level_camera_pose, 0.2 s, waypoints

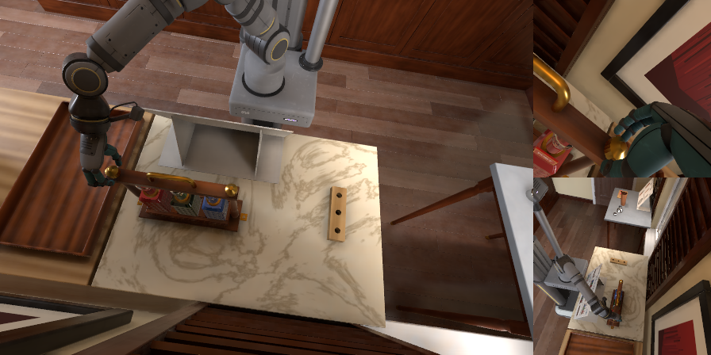R -310 550 234, 0 100 1, -28 0 -96, 35, tips 12 16 104, 20 63 105, 5 63 105. Base. Camera 802, 7 92 39, 100 -8 0
R423637308500600501472500404035t500500500i500500500m500500500 B500500500

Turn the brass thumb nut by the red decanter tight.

R422637309500600500476500403034m500501501 B501500500
